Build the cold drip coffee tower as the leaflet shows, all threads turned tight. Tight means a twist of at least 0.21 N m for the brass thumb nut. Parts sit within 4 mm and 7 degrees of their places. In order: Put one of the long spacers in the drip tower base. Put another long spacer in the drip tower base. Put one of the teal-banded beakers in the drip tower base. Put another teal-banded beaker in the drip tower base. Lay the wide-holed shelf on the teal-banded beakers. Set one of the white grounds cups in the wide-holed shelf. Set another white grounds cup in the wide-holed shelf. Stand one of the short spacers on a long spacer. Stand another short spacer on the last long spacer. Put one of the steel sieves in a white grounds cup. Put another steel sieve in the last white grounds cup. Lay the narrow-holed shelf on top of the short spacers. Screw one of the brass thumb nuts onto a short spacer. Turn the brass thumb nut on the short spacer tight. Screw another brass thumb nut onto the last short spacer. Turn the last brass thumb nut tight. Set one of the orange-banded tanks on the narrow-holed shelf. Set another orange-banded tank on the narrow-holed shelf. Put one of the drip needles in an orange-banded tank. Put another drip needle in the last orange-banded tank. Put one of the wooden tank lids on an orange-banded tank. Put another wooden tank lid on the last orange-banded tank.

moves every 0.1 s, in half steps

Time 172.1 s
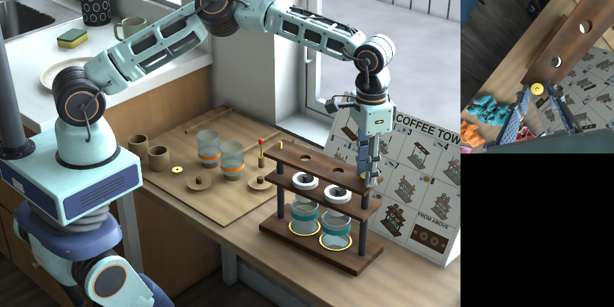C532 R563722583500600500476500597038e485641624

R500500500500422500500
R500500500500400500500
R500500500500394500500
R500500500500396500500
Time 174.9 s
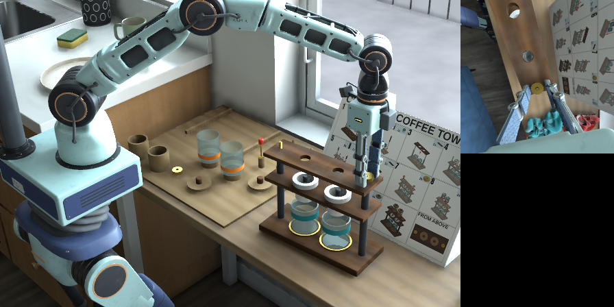C532 R563722583500600500563500577038e479629595

R500500500500468500500
R502500501500484500500
R500500500
hold
R500500500500500500480
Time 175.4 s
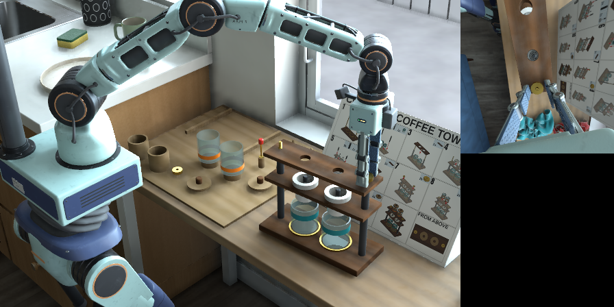C532 R563722583500600500555500584038e479629595

hold
hold
hold
hold
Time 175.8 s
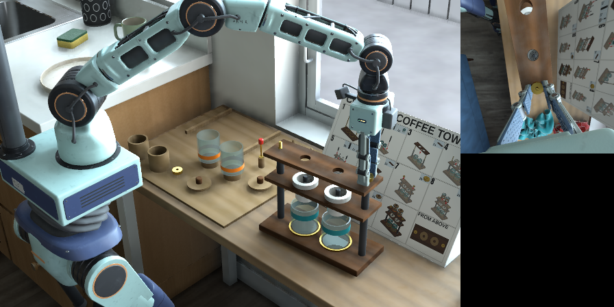C532 R563722583500600500554500584027e479629595

hold
R500500500501504498500
R500500500500536500500
R500500500500576500500e502500523
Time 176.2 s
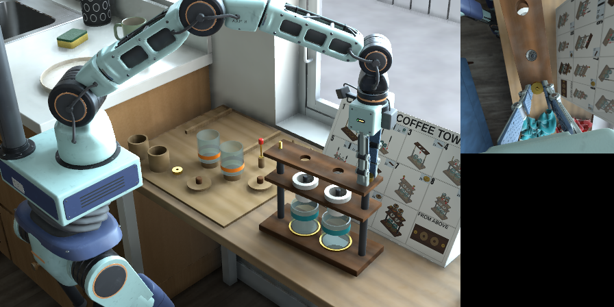C532 R563722583500600500564500577027e479629595

R499500502500598500500
R499500502500602500500
R499500502500604500500
R500500500500604500500
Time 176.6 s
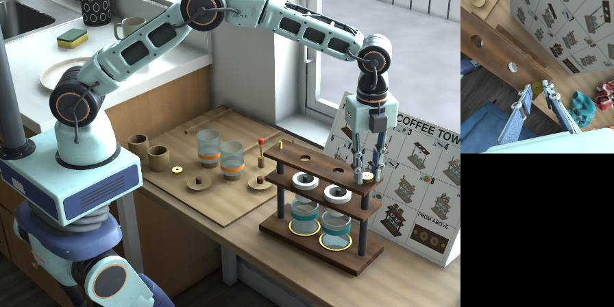C532 R563722583500600500599500512027e480629600

R500500500500604500500
R500500500500602500500
R502500501500604500500
R502500501502604501500
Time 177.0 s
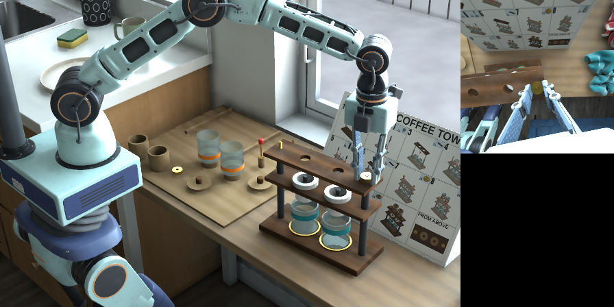C532 R563722583500600500579500438027e480630605

R502500501502602501500
R502500501500602500500
R502500501500604500500e507510526
R500500500502604501500
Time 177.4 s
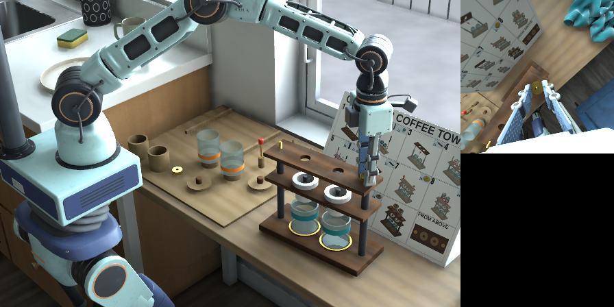C532 R563722583500600500512500401027e481631609

R500500500502602501500
R500500500502604501500
R500500500500604500500
R500500500500602500500
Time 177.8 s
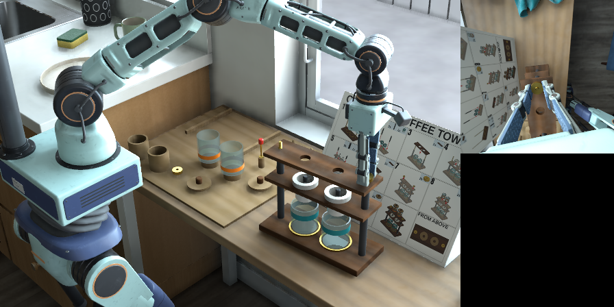C532 R563722583500600500438500421027e482633614

R500500500502604501500
R500500500502604501500
R500500500500604500500e506514521
R500500500499604502500
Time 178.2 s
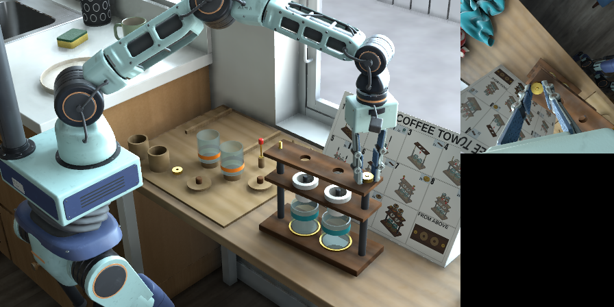C532 R563722583500600500401500488027e483636617

R498500499499602502500
R498500499499604502500
R498500499499602502500
R498500499499602502500e506518518
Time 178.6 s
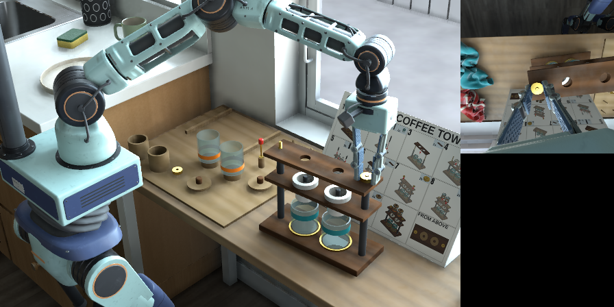C532 R563722583500600500421500562027e484638621

R498500499500604503500
R498500499502600501500
R497500500500568500500
R497500500499528502500
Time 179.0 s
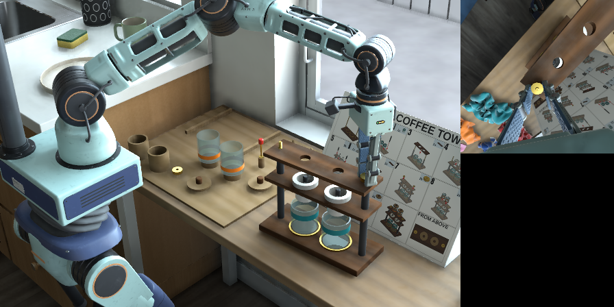C532 R563723583501600500477500597027e485641624

hold
hold
R497500500502498501511
hold
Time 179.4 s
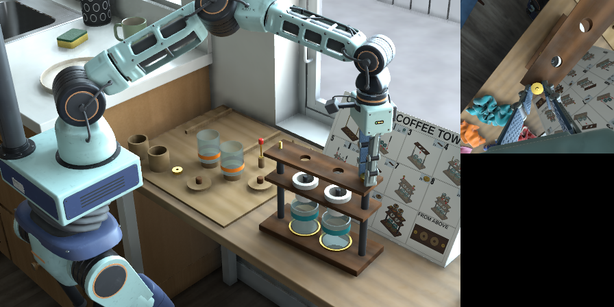C532 R563723583500600500480500598028e485641623

hold
hold
R500500500500498500500
R501500498500464500500
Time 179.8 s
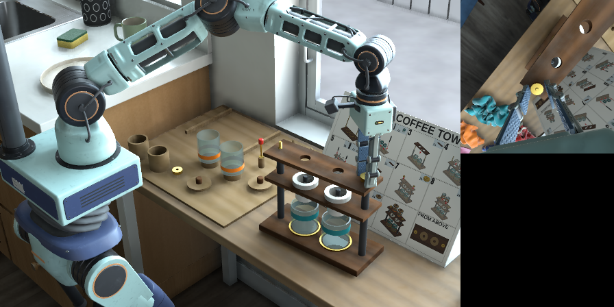C532 R563723583500600500479500598038e485641623

R503500500500422500500
R503500500498402499500e496490492
R500500500498396499500
R499500502500394500500
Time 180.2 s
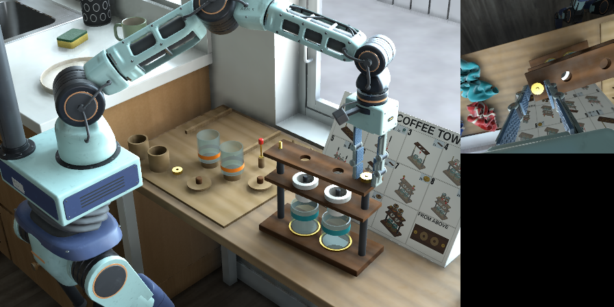C532 R563723583500600500422500563038e484639621

R500500500500396500500
R501500498500396500500
R500500500500394500500e497490487
R498500499500396500500
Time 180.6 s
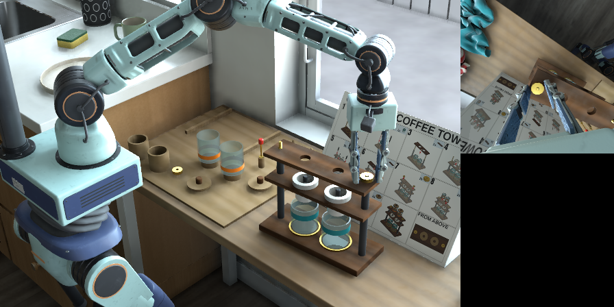C532 R563722583500600500401500489038e484636618

R499500502500396500500
R500498500500396500500
R500500500500396500500
R502502501500396500500
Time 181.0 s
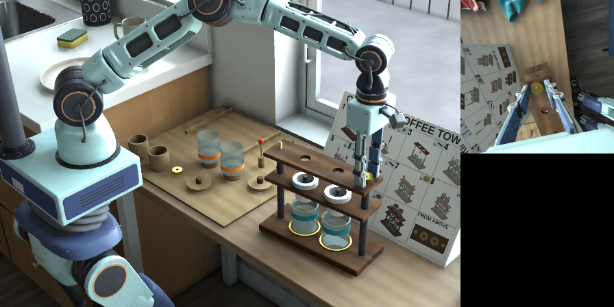C532 R563723583500600500438500421038e482633614

R500500500500394500500
R500498500502394501500
R498500499502396501500e498496483
R501500498501396498500
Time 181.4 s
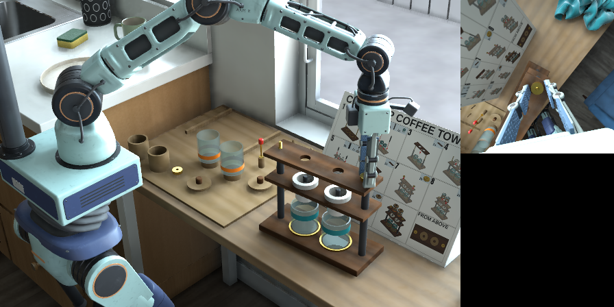C532 R563723583500600500514500401038e482632609

R499500502501396498500
R500498500500396500500
R500500500500396500500
R500500500500396500500
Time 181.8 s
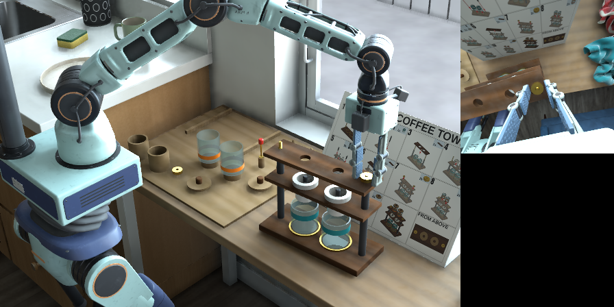C532 R563723583500600500580500440038e481630605

R500500500500396500500
R500500500501396498500
R500500500501396498500
R500500500500396500500
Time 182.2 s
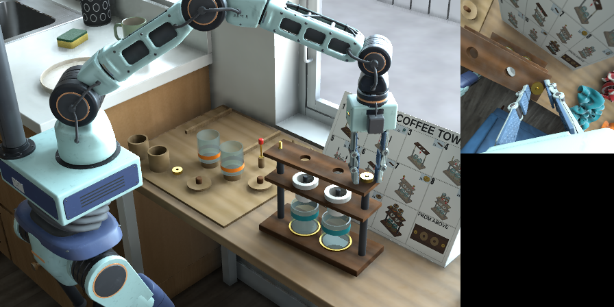C532 R563723583500600500599500516038e480629599

R500500500498398499500
R500500500501410498500e496498489
R500498500501428498500
R500502500500448500500
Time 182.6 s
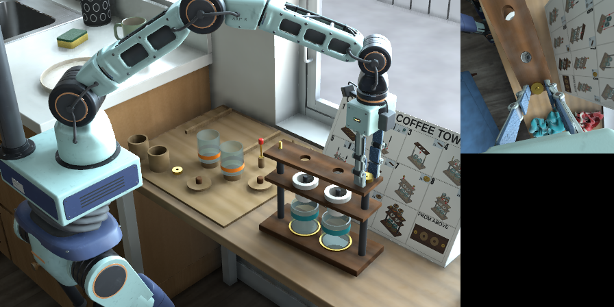C532 R563722583500600500567500574038e479629597

R500502500500466500500
R500500500500484500500
hold
R500500500500500500500
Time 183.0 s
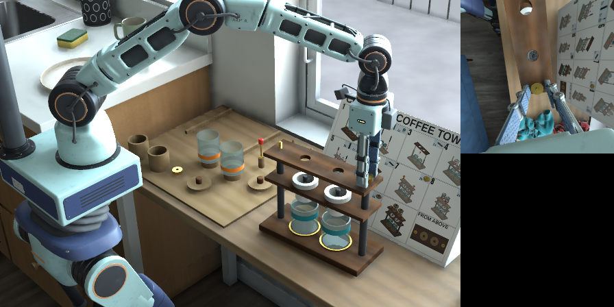C532 R563723583500600500555500584038e479629596

R500500500500500500480
hold
hold
hold
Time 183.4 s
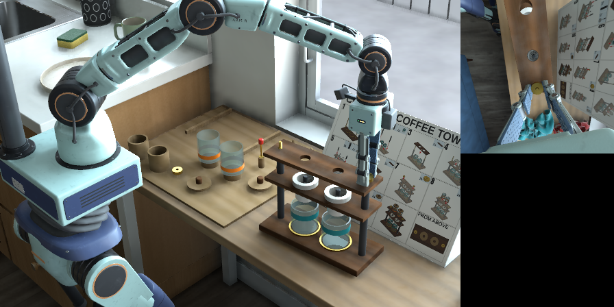C532 R563723583500600500555500584027e479629596

hold
hold
R500500500500516500500
R500500500500556500500
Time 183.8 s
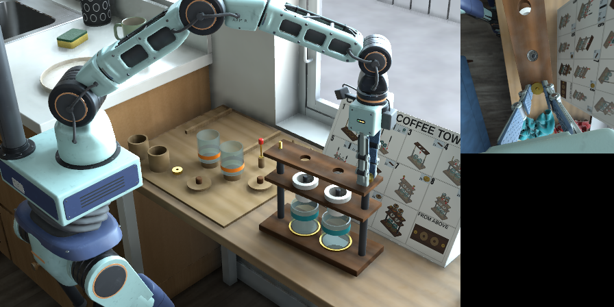C532 R563723583500600500559500581027e479629596

R500500500500590500500
R500500500500602500500
R500500500500602500500
R500500500500602500500
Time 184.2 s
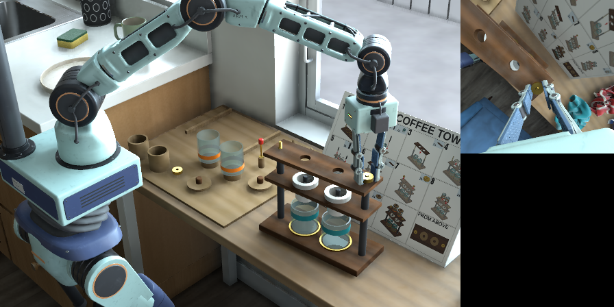C532 R563723583500600500598500522027e480629600

R500500500500604500500
R500500500502604501500
R500500500502602501500
R500500500499604502500
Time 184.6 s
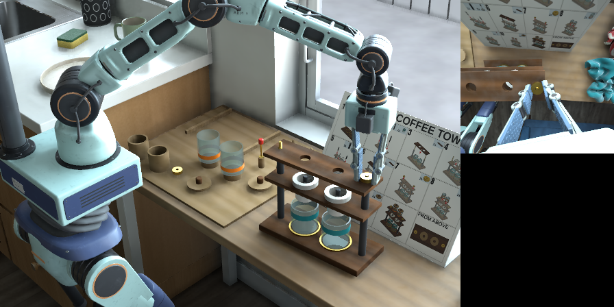C532 R563723583501600500585500447027e480630604

R500500500499604502500
R500500500500604503500
R500500500502602501500
R500500500500604500500e507510526
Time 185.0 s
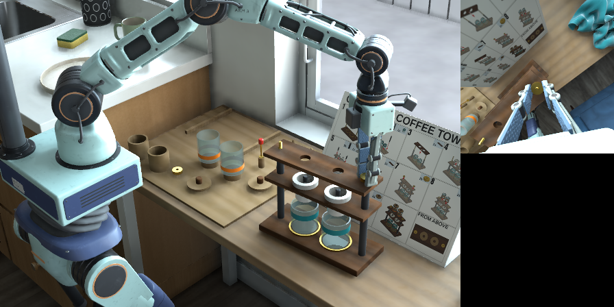C532 R563723583500600500522500403027e481631608

R500500500502604501500
R500500500502602501500
R500500500500604500500
R500500500500604500500
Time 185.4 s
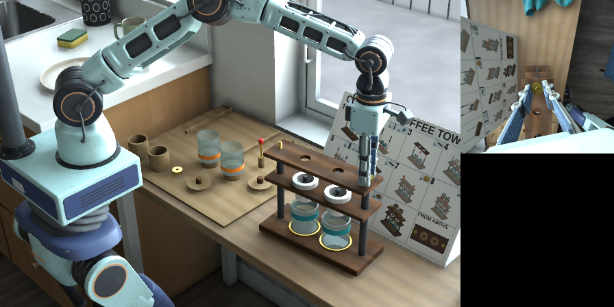C532 R563723583500600500447500415027e482633613

R500500500502604501500
R500500500502604501500
R500500500500604500500
R500500500499604502500e508518522
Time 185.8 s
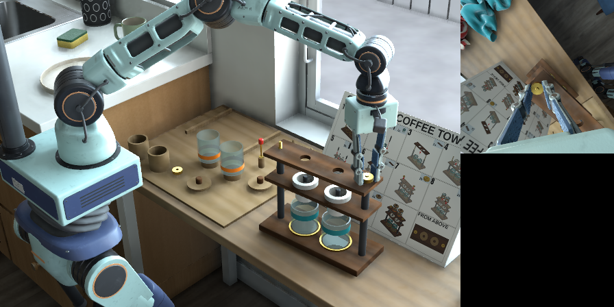C532 R563723583500600500402500478027e483635617

R500500500499602502500
R500500500499602502500
R502500501499604502500
R502500501500604500500
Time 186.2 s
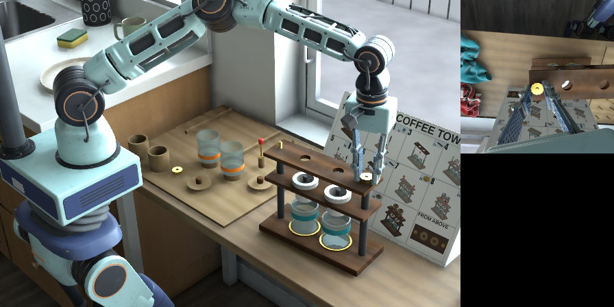C532 R563723583500600500416500554027e484638621

R500500500502604501500
R502500501502602501500
R502500501502586501500e507520513
R502500501500546500500
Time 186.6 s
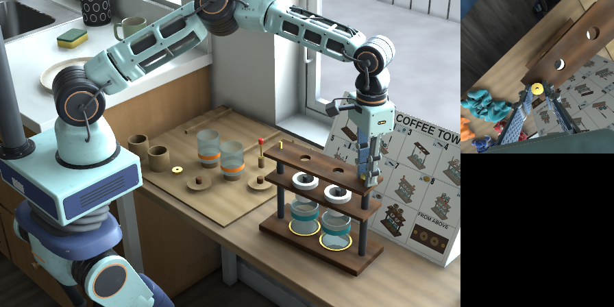C532 R563723583500600500473500596027e485642624

R502500501500514500500
hold
hold
R502500501500498500511
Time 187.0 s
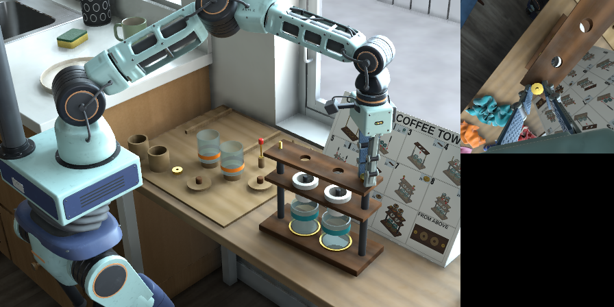C532 R563723583500600500480500598027e485642624

hold
hold
hold
R498502499500484500500
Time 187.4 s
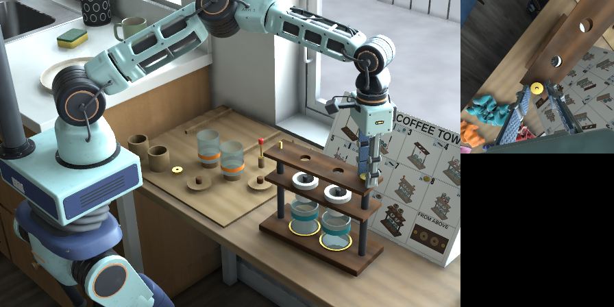C532 R563723583500600500478500598038e486642624

R498502499500444500500
R498500499500410500500
R498498499500396500500
R498498499500394500500
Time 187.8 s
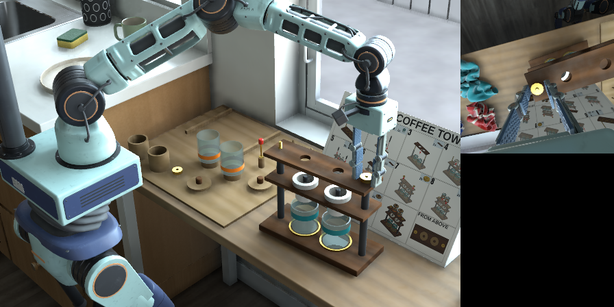C532 R563723583500600500422500563038e485639622

R500500500500394500500
R501500498500396500500
R500500500500396500500
R500498500500396500500e496492489
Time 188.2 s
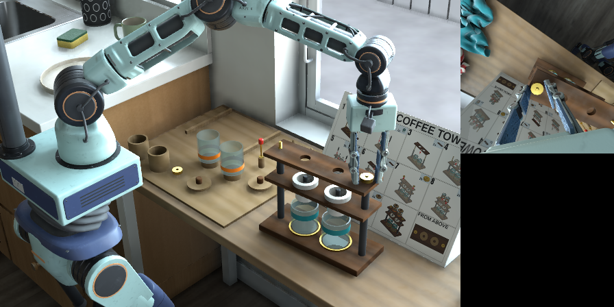C532 R563723583500600500401500488038e484636618

R500500500500396500500
R500502500500396500500
R500500500501396498500
R500498500501396498500
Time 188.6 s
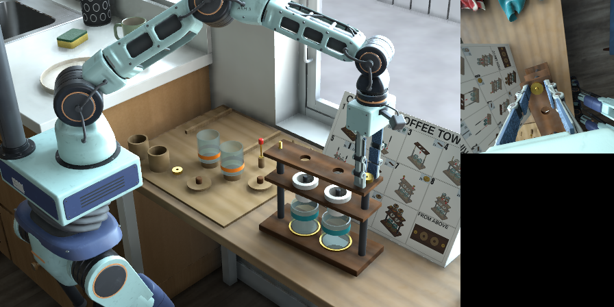C532 R563723583500600500439500421038e483634614

R500500500500394500500
R500500500500396500500
R500500500500396500500
R500500500500396500500
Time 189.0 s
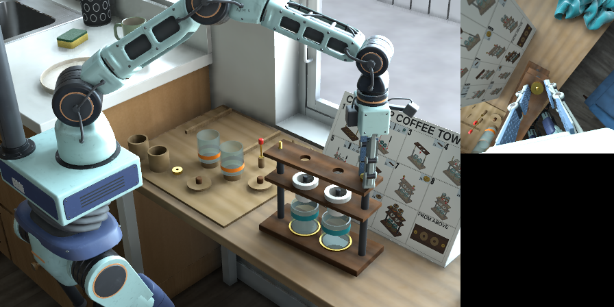C532 R563723583500600500513500401038e482632609

R500500500500396500500
R500500500500396500500e496494486
R500500500501396498500
R500500500501396498500
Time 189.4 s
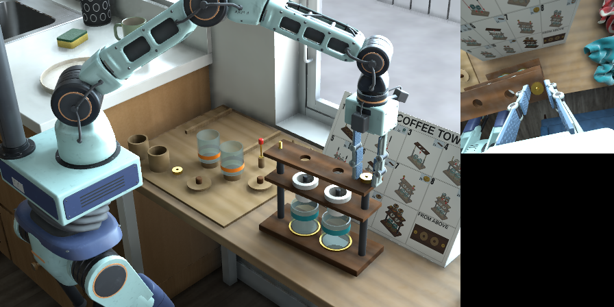C532 R563723583500600500580500440038e481630605

R500500500500396500500
R500500500500396500500
R500500500500396500500
R500498500501394498500
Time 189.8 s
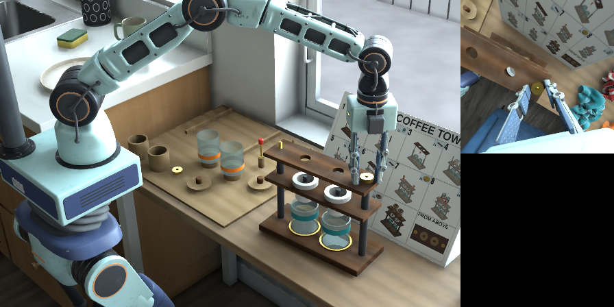C532 R563723583500600500599500515038e480629600

R500498500501396498500
R500500500498402499500
R500502500500418500500
R500500500500438500500
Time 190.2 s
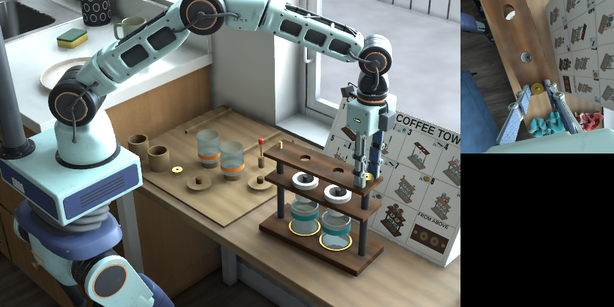C532 R563723583500600500567500574038e479629596

R500500500500460500500
R500500500500476500500e499500502
hold
hold
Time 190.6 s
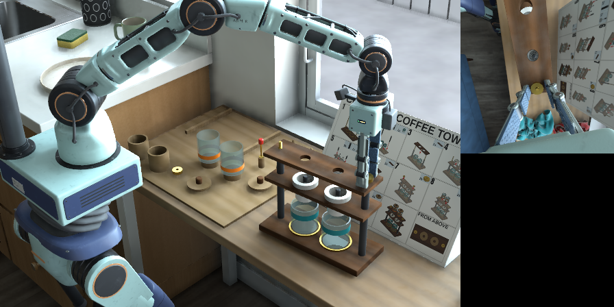C532 R563723583500600500554500584038e479629595

hold
R500500500500500500480
hold
hold
hold
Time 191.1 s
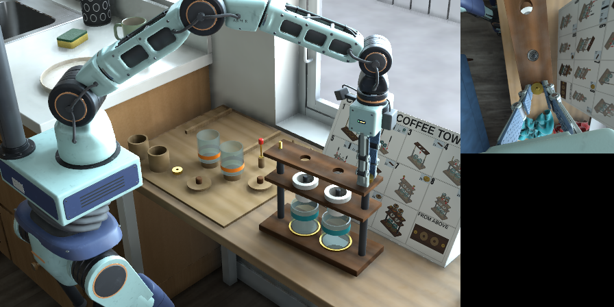C532 R563723583500600500554500584027e479629595

hold
hold
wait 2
R500500500500544500500
R500500500500588500500
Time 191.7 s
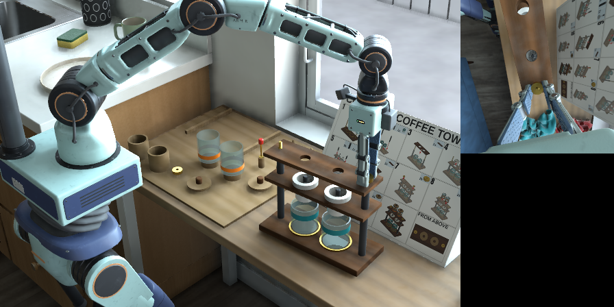C532 R563723583500600500565500576027e479629596

R500500500500602500500
R500500500500602500500
R500500500500602500500
R500500500500602500500
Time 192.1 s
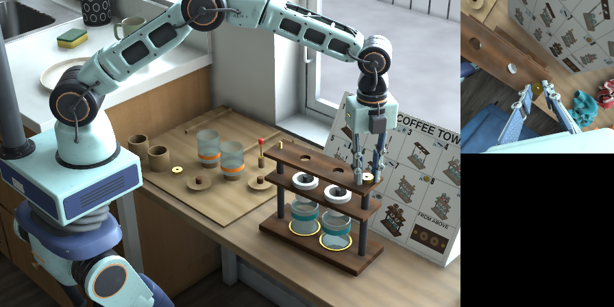C532 R563723583500600500600500509027e480629600

R500500500500602500500
R500500500500602500500
R500500500500602500500
R500500500500602500500e506508528
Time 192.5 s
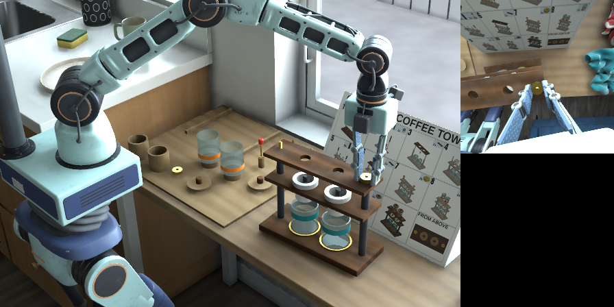C532 R563723583500600500577500436027e481630605

R500500500500602500500
R500500500500602503500
R500500500500602503500
R500500500500604500500
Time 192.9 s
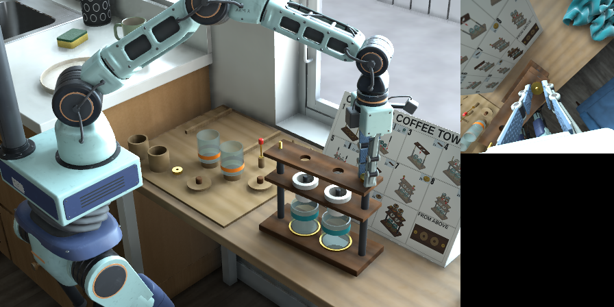C532 R563723583500600500510500401027e482632610

R500500500500602500500
R500500500500602500500
R500500500500602500500
R500500500500600500500
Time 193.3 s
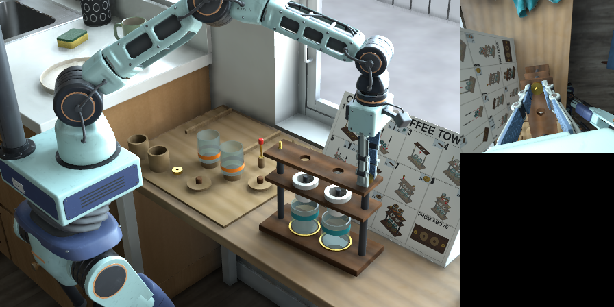C532 R563723583500600500437500422027e482633614

R500500500500594500500
R500500500502586501500e506514518
R500500500502574501500
R500500500500562500500
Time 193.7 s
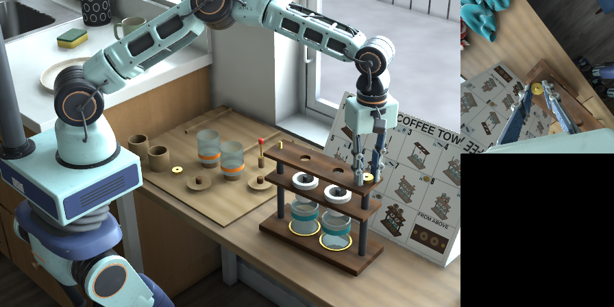C532 R563723583500600500403500476027e484636617

R500500500500552500500
R500500500500544500500
R500500500500542500500
R500500500500542500500
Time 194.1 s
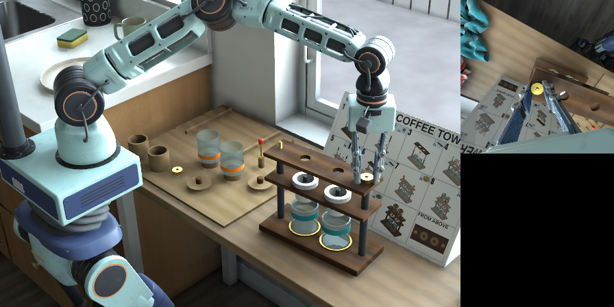C532 R563723583500600500401500512027e484637619

R500500500500542500500
R500500500500540500500
R500500500499540502500
R500500500499542502500
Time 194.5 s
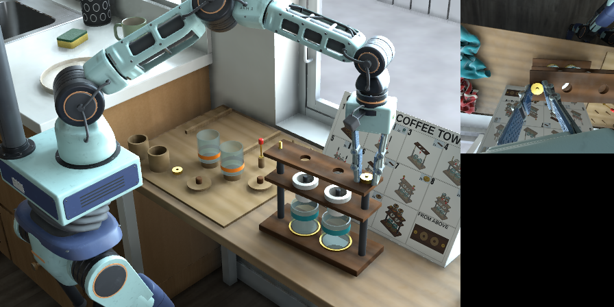C532 R563723583500600500409500542027e484638620

R500500500500542500500
R500500500500540500500
R500500500500530500500
R500500500500520500500
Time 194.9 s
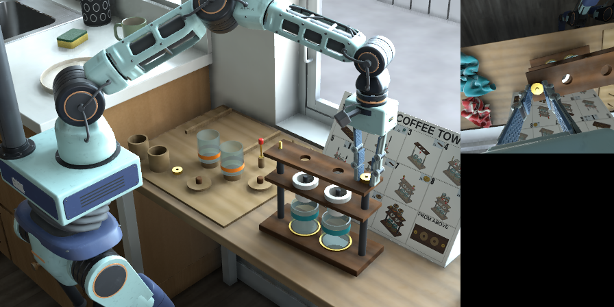C532 R563723583500600500424500565027e485639621

R500500500500498500500
hold
hold
hold
hold
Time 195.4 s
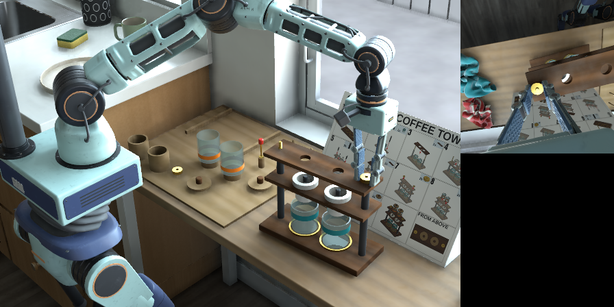C532 R563723583500600500424500565027e484639621

R500500500500498500514
hold
hold
hold
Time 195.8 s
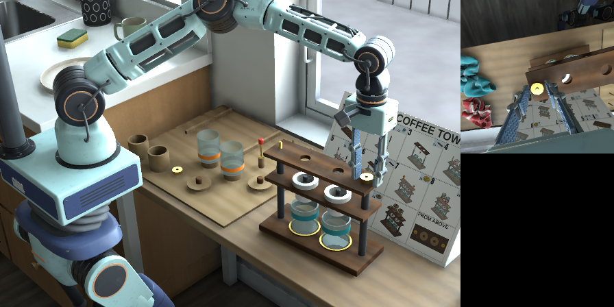C532 R563723583500600500423500564041e484639621

hold
hold
R500478500
R496458505500498500500
R475450524500486500500
